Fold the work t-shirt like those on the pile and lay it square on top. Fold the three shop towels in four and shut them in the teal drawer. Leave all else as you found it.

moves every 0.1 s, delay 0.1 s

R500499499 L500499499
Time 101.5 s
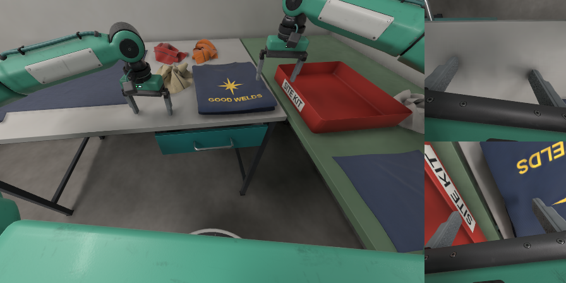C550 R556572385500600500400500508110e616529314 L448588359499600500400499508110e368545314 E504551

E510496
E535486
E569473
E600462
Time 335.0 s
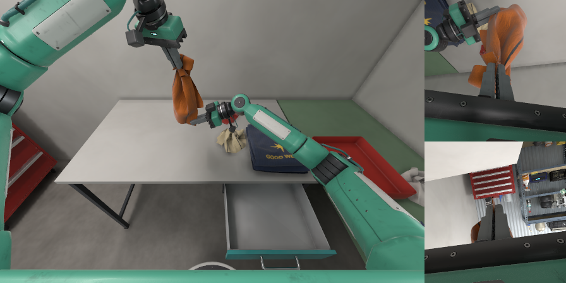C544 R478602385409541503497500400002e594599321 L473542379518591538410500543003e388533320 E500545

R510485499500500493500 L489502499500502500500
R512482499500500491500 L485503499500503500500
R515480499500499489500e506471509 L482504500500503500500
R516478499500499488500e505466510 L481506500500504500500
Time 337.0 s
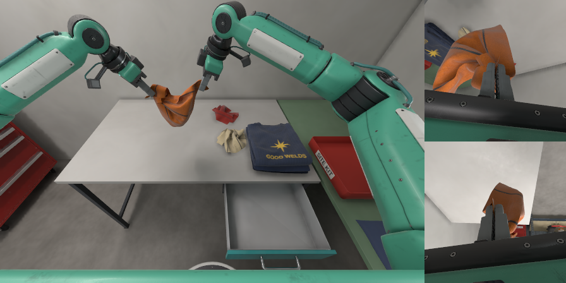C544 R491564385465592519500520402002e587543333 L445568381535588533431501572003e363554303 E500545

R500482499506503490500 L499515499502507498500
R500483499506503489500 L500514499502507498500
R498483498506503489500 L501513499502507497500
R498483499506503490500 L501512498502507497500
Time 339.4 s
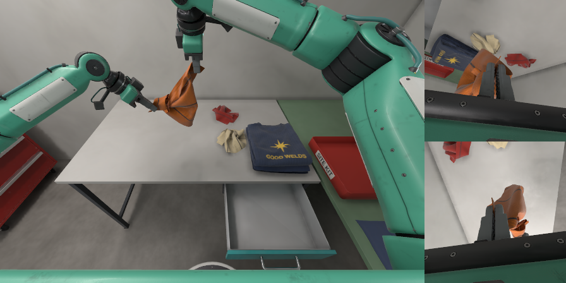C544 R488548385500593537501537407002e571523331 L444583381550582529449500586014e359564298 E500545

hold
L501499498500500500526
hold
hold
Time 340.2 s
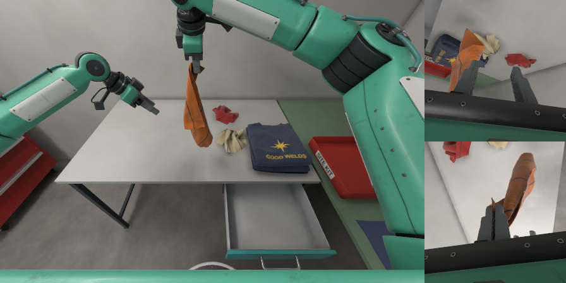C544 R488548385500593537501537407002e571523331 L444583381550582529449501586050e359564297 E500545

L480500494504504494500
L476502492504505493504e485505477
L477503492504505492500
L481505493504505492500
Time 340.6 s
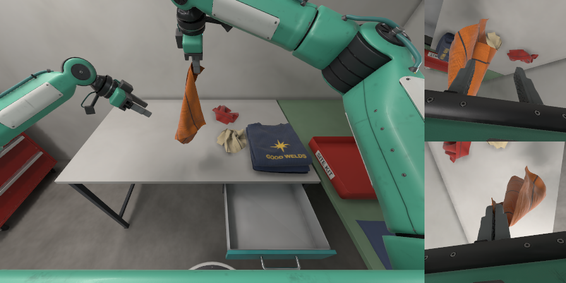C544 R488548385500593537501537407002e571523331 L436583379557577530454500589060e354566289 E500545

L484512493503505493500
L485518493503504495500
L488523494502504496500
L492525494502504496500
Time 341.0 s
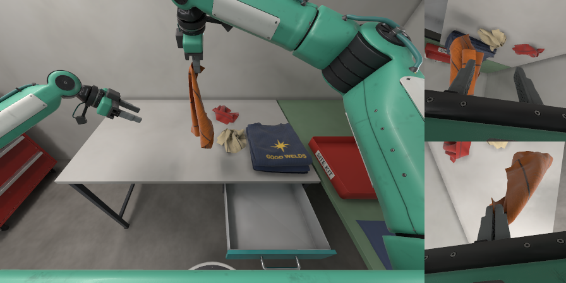C544 R488548386500593537501537407002e571523331 L429588376567569529460500592060e349570280 E500545

L496523496501503497500
L499520496501502498500
L501512497
L501504498500500499500
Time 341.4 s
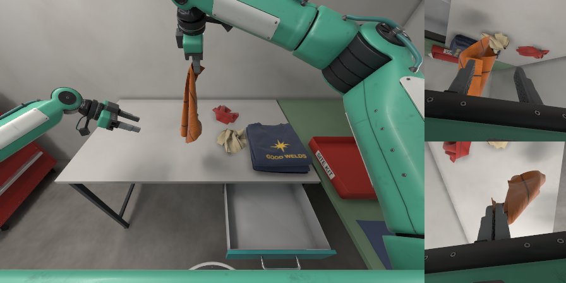C544 R488548386500593537501537407002e571523331 L426599375571565527465500594060e348573276 E500545

hold
hold
hold
hold
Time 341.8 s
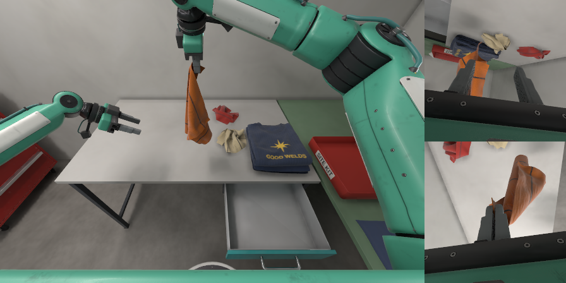C544 R488548386500593538501538407002e571523331 L426600375572564527465500594060e348574275 E500545

L502498499
hold
hold
L502499499
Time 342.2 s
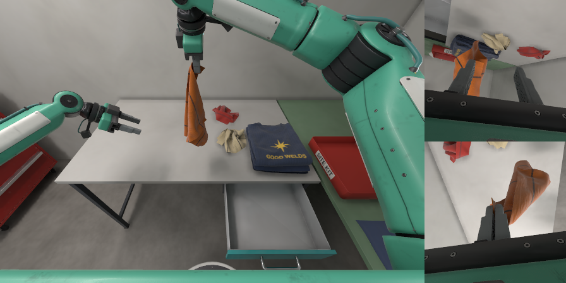C544 R488548386500593537501537407002e571523331 L426600375572564527465500594060e348574276 E500545

hold
hold
hold
hold
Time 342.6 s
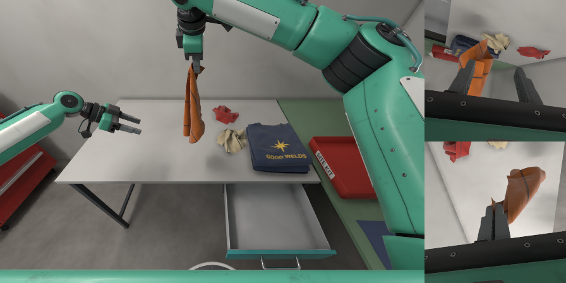C544 R488548386500593537501537407002e571523331 L426600375572564527465500594060e348574276 E500545

hold
hold
hold
hold
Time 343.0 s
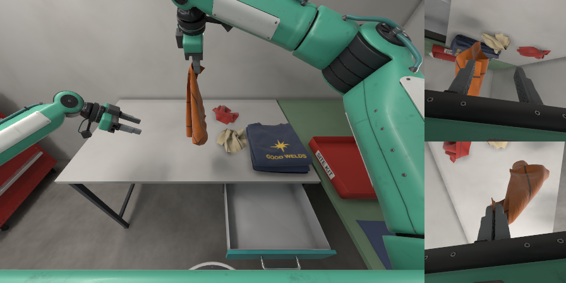C544 R488548386500593537501537407002e571523331 L426600375572564527465500594060e348574276 E500545

hold
hold
hold
hold
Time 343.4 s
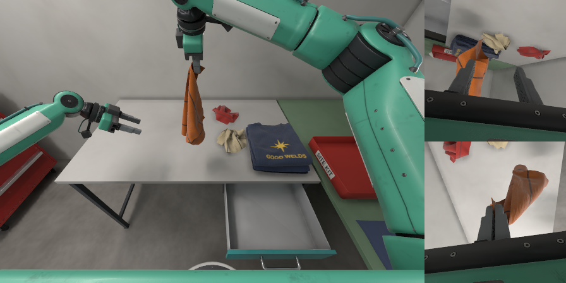C544 R488548386500593537501537407002e571523331 L426600375572564527465500594060e348574276 E500545

hold
hold
hold
hold
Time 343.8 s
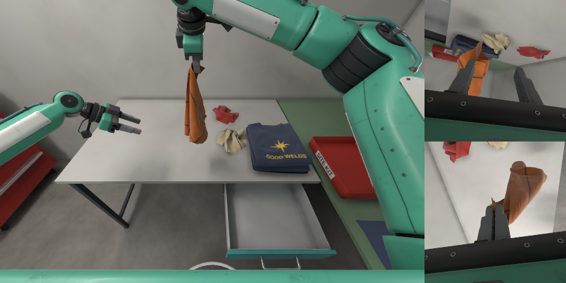C544 R488548386500593537501537407002e571523331 L426600375572564527465500594060e348574276 E500545

hold
hold
hold
hold
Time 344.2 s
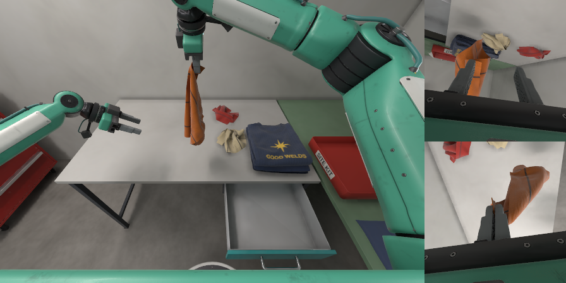C544 R488548386500593537501537407002e571523331 L426600375572564527465500594060e348574276 E500545

hold
hold
hold
hold
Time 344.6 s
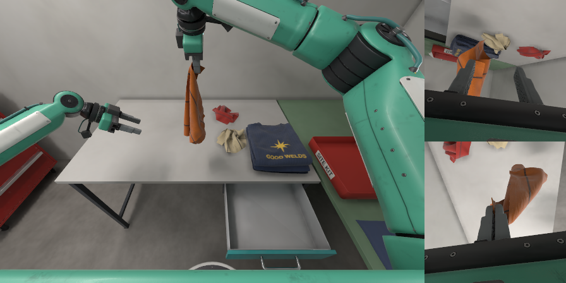C544 R488548386500593537501537407002e571523331 L426600375572564527465500594060e348574276 E500545

hold
hold
hold
hold
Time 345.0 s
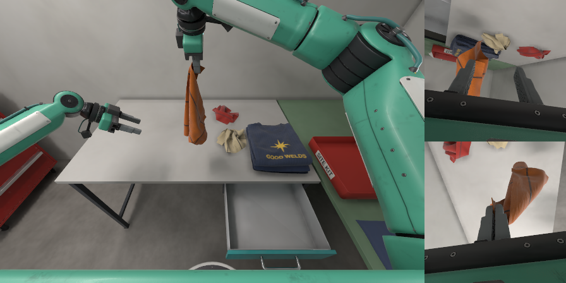C544 R488548386500593537501537407002e571523331 L426600375572564527465500594060e348574276 E500545

hold
hold
hold
hold
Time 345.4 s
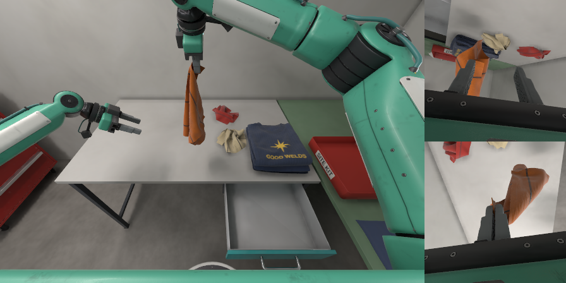C544 R488548386500593537501537407002e571523331 L426600375572564527465500594060e348574276 E500545

hold
hold
hold
hold
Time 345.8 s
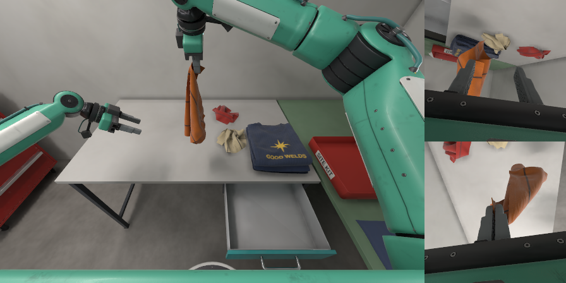C544 R488548386500593537501537407002e571523331 L426600375572564527465500594060e348574276 E500545

hold
hold
hold
hold
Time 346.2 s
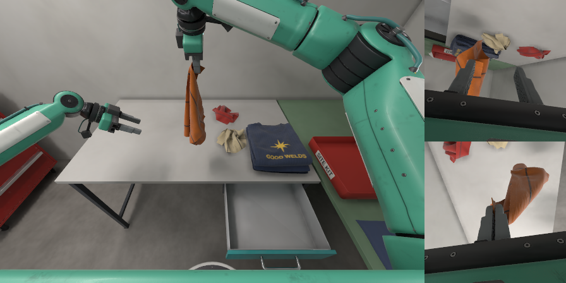C544 R488548386500593537501537407002e571523331 L426600375572564527465500594060e348574276 E500545

hold
hold
hold
hold
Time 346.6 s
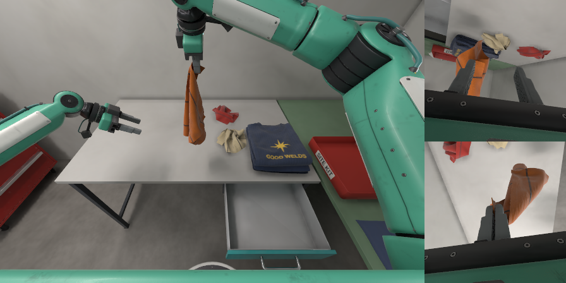C544 R488548386500593537501537407002e571523331 L426600375572564527465500594060e348574276 E500545

hold
hold
hold
hold
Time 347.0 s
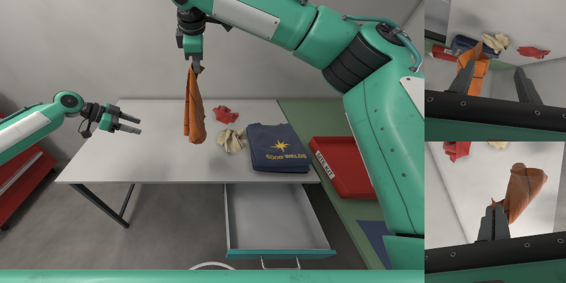C544 R488548386500593537501537407002e571523331 L426600375572564527465500594060e348574276 E500545

hold
hold
hold
hold
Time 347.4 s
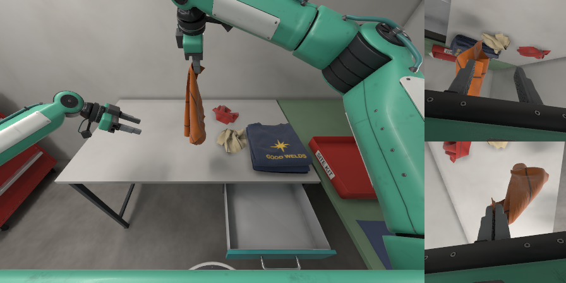C544 R488548386500593537501537407002e571523331 L426600375572564527465500594060e348574276 E500545

hold
hold
hold
hold
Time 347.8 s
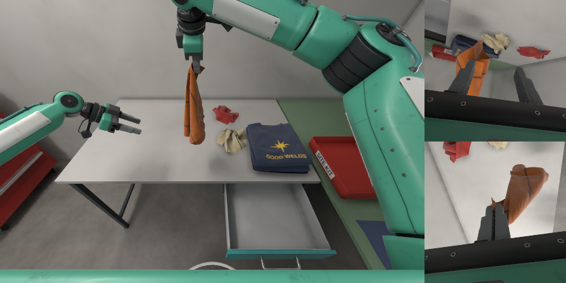C544 R488548386500593537501537407002e571523331 L426600375572564527465500594060e348574276 E500545

hold
hold
hold
hold
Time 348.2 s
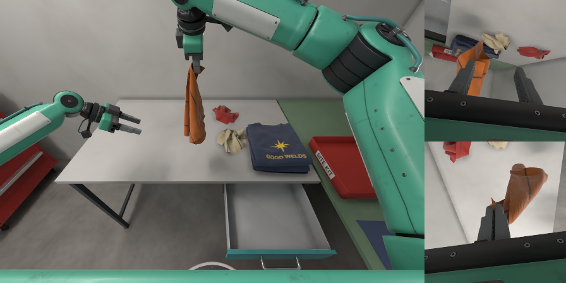C544 R488548386500593537501537407002e571523331 L426600375572564527465500594060e348574276 E500545

hold
hold
hold
hold
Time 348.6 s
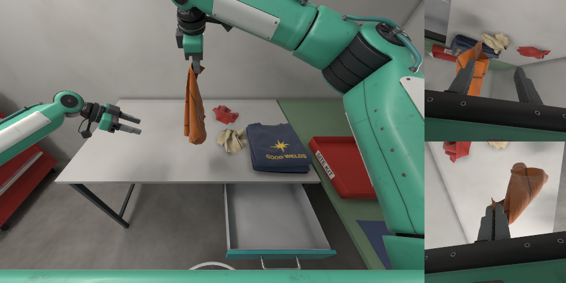C544 R488548386500593537501537407002e571523331 L426600375572564527465500594060e348574276 E500545

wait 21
R501499499500497500500 L502498499
R501499499500495500500 L503498499
R502499498501493500500 L505498499501500499500
R502499498501492500500 L506498499
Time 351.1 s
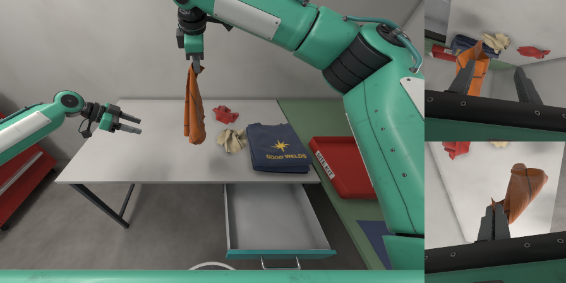C544 R488548386498593537505537407002e571523331 L427600375572564527465500594060e348574276 E500545

R502499499500491500500 L506497499501500499500
R501499499500489500500e504502500 L507497499501500498500
R501499499500487500500 L507498499501500498500e501500502
R501499498500486500500 L508497499501500498500e502500504
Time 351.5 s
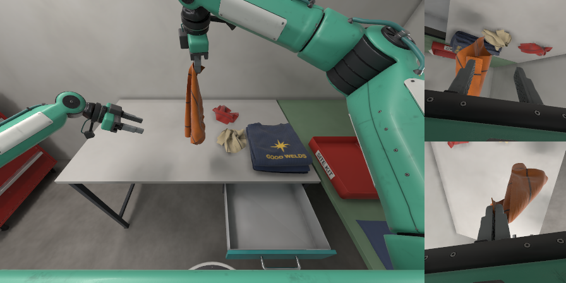C544 R488548386493593537519538409002e574524331 L429599375574562528465500594060e348575276 E500545

R502499498500485500500 L508496499501500498500e502501504
R502499499500485501500 L508497499501500498500
R501499499500484501500 L507497499501500498500
R501499498500484500500 L507497499501500498500
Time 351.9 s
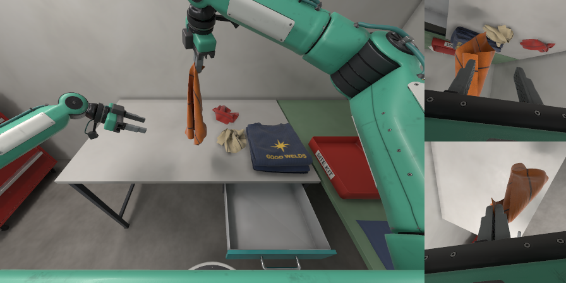C544 R488548386484593534538538416002e577526331 L432598375576559529465499594060e348575277 E500545

R501499498500484500500 L508497499500500498500
R501499499500484500500 L508497499500500498500
R502499499500483500500 L508497499501500498500
R502499499500483500500 L508498499501500498497
